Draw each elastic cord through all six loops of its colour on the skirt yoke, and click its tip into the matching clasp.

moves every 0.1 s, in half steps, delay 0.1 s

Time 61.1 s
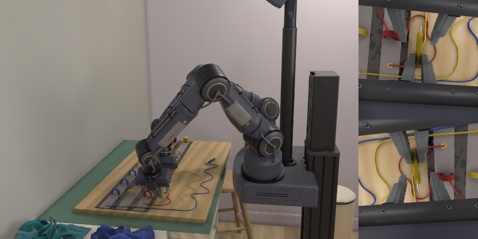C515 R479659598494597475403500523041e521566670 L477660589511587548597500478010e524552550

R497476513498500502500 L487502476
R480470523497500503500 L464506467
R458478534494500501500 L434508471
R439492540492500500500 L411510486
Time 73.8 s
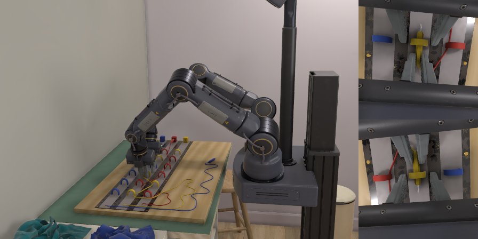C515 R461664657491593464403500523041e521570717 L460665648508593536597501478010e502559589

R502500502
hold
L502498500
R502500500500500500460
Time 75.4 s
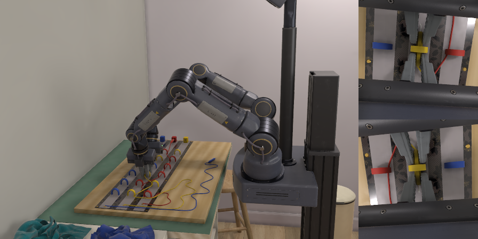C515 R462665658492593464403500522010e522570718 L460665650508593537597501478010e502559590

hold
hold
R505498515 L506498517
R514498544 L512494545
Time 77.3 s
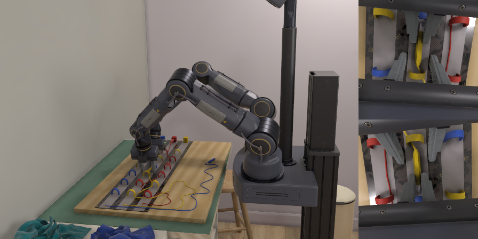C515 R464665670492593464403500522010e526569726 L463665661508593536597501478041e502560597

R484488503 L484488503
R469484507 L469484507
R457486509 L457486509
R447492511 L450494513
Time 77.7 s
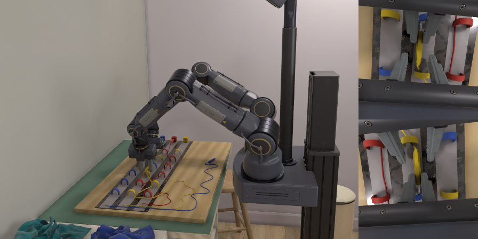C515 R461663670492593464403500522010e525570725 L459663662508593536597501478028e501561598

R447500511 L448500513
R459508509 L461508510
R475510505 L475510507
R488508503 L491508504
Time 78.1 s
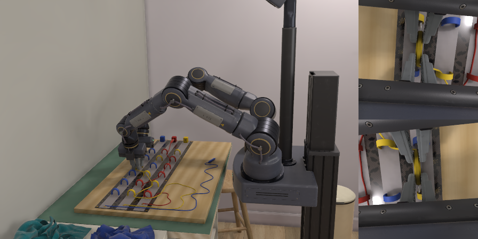C515 R451663673492593463402501522010e521576723 L449663664508593536597500478010e498568601

L498502500
R502498500
hold
hold
R502498500500500500531
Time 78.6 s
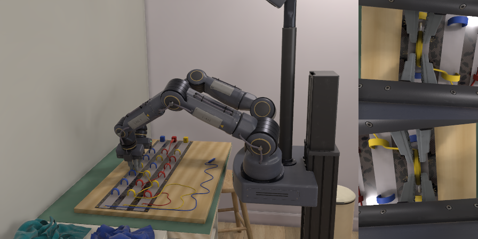C515 R449664673492593464403500522010e520577722 L447664665508593536597501478010e497570602

hold
hold
hold
L502498500
hold
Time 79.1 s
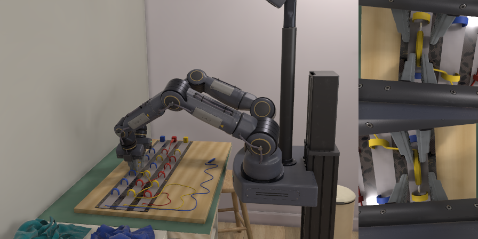C515 R449664673492593464402500522041e520577722 L447664665508593536597500478010e497570602

R504498511 L504498511
R511496543 L511502543
R516496564 L516504566
R515500562 L515502562
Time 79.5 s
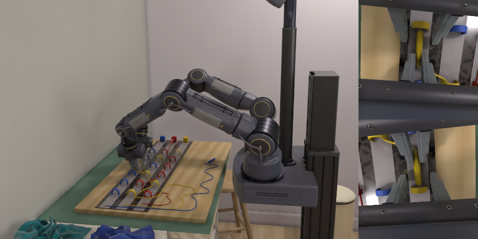C515 R450664679492593464403500522041e521577724 L448665670508593536597500478010e497570604

R512502538 L510498539
R507502515 L505498515
R503500503500500502500
R502498500
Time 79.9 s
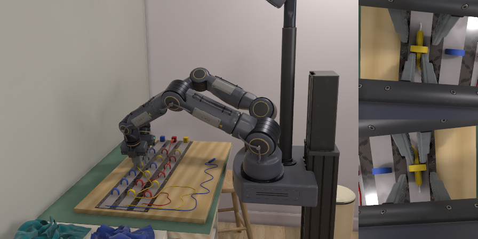C515 R452665686492593463403500522041e524577730 L450665678508593536597501478010e497572610

hold
hold
R502500498500500500460
R499502496 L502498500
hold
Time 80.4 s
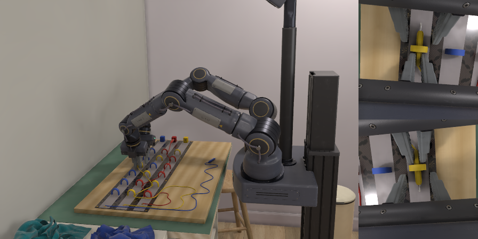C515 R452665686491593464403499522041e524576730 L450665677508593536597501478010e497572610

R502500498
hold
hold
hold
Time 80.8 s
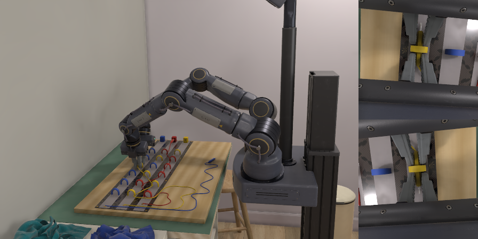C515 R452665686491593463403500522011e524577730 L450665678508593536597501478010e497572610

hold
L502498498500500500531
hold
hold
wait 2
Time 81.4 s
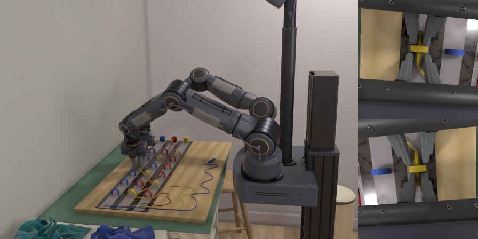C515 R451665685491593463403500522010e524577730 L450665678508593536597500478019e497572610

L502498500
R505498513 L505496515
R511498543 L514494544
R516498556 L517494558
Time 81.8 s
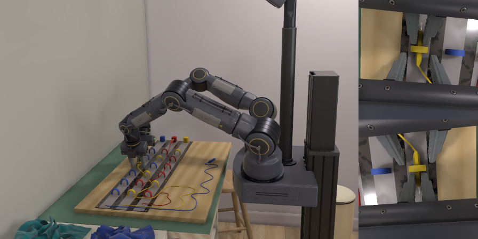C515 R452665686491593464403500522010e524577730 L450665678508593536598500478041e497572611

R514496548e517508529 L515500550
R508496527 L509502531
R504498511
hold
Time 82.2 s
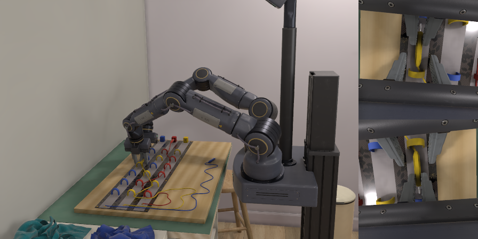C515 R454665696491593463403500522010e528577736 L453665689508593536597500478041e499575618

hold
hold
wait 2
R509494496 L509494496500502500460
R519488494 L519488494
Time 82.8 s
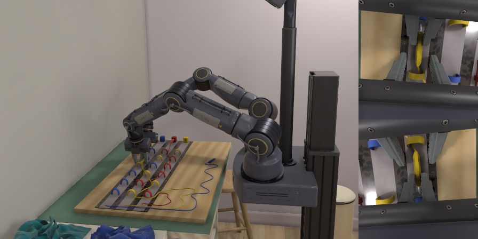C515 R454665697491593463403500522010e528577736 L453665689508593536597500478041e499575618

R535484490 L535484492
R547486488 L547486488
R554492486 L556492486
R556500486 L556500486
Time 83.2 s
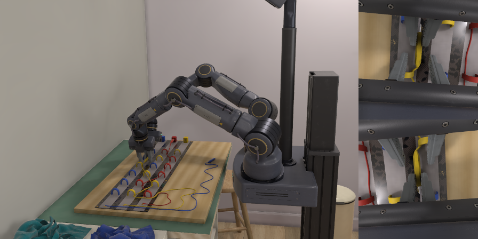C515 R459663695491593464403499522010e532572738 L458663688508593536597500477037e501569616

R545508488 L545508488
R529510494 L531512491
R514506497
L505502497
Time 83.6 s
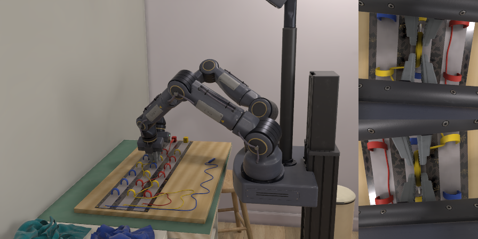C515 R469664693491593464403499522010e536568739 L468664685508593536597501477010e503564613

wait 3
R502498498500500500531
hold
R502498500
R502498500
hold
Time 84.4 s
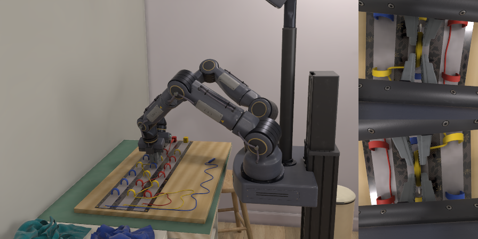C515 R470664693491593463403500522015e537568739 L468664685508593536597500477010e503564613

hold
L502498500
hold
R504498509 L504498509
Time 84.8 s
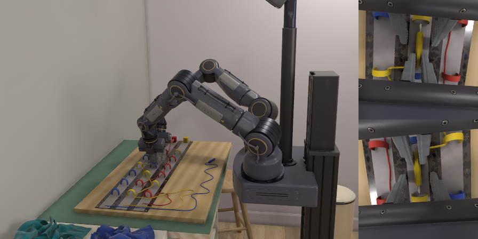C515 R470664693491593463403500522041e537568739 L468664685508593536597500477010e503564613

R511496541 L510502539e506510536
R516496564 L517502562
R516500564 L517502560
R511504543 L511498541
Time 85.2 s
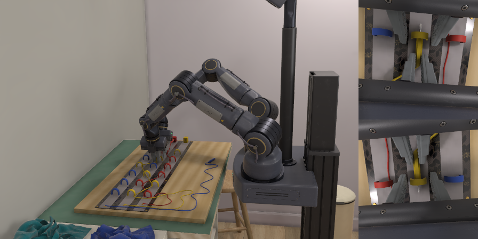C515 R472664702491593463403500523041e540568743 L471665694508593536597500477010e504565619

R506502519 L504498518
hold
hold
hold
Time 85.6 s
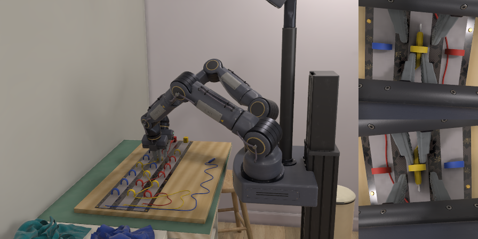C515 R473665706491593463403500522041e542568746 L471665698508593536597500477010e505567623

hold
hold
R501498496
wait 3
R502500498500500500460
hold
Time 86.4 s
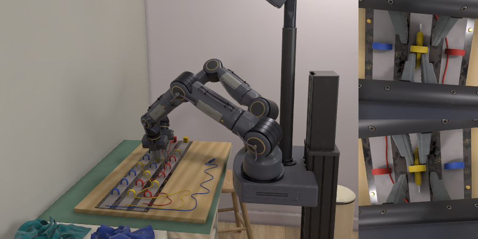C515 R473665706491593463403500522041e542568745 L471665698508593536597500477010e505567623

R502500500
hold
hold
hold
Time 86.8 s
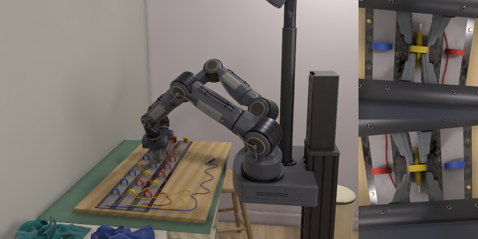C515 R473665706491593463403500522020e542568745 L471665698508593536597500477010e505567623

hold
hold
L502498498500500500531
hold
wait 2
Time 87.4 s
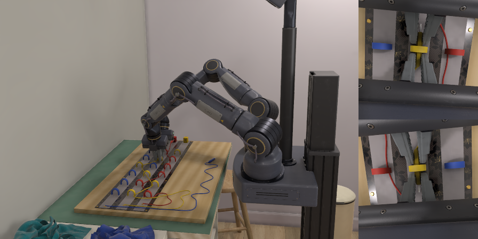C515 R473665706491593463403500522010e542568745 L471665698508593536597500477010e505567623

hold
hold
R503498503 L503498503502500500500
R508498527 L508496527514500497500
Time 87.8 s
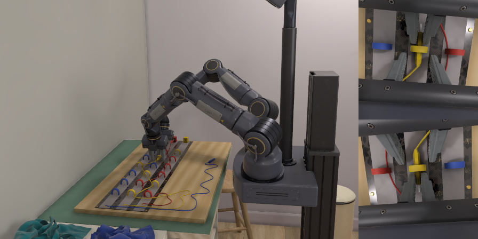C515 R473665706491593463403500522010e542568745 L471665698508593536597500477041e505567623

R513498552 L515494550525500495500
R514498556 L515496550525498495500
R512498538 L510500537518498496500
R506498519 L506500519510500498500
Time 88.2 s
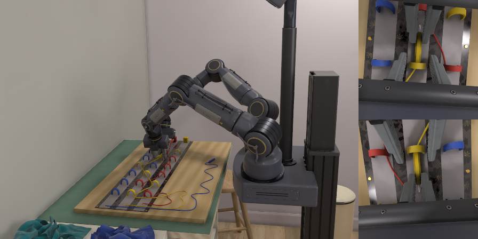C515 R475665715491593463403500522010e546569749 L473664706511587548597500477041e502570622

R503498505
hold
hold
hold
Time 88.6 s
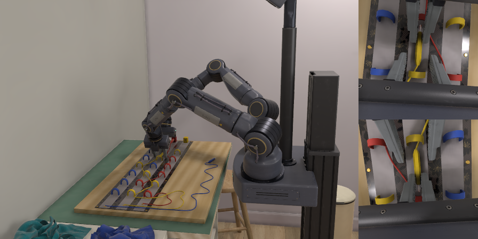C515 R476665717491593463403500522010e547569750 L474665709512585551597500477041e501572621

R509494496 L509494496500500500460
R519488494 L519488494
R535484490 L535484490
R548484488 L548486488
R554492486 L556492486
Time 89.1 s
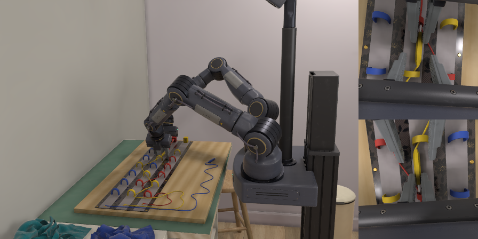C515 R479663716491593463403500522010e550566750 L478663708512585551597500477041e502569620

R556500486 L556500486
R545508488 L543508489
R529510492 L529512492
R515508495 L515508495
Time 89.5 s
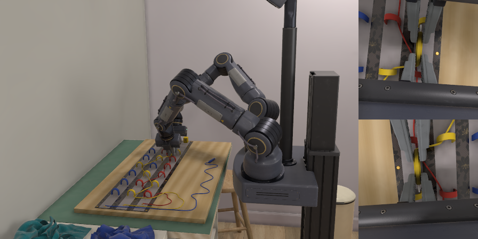C515 R490663714491593463403500523010e556561750 L488663705512585551597500478010e505563619

hold
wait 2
R502498498500500500531
hold
hold
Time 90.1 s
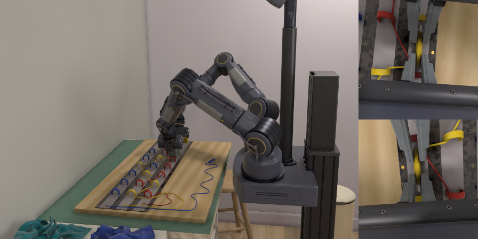C515 R491664714491593463403500523010e556561751 L490664705512585551597500477010e505563619

hold
hold
hold
R502498500 L502498500
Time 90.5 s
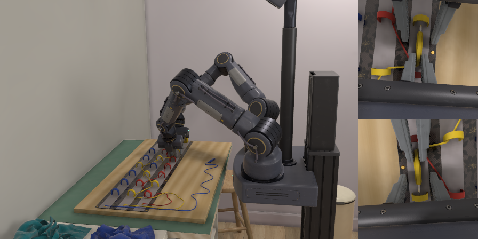C515 R492664714491593463403500523041e556561751 L490664705512585551597500477010e505563619

R507496525512500497500 L507502525
R514494556525500495500 L517504558
R515498562527500494500 L518502566
R512502548523500495500 L515500552
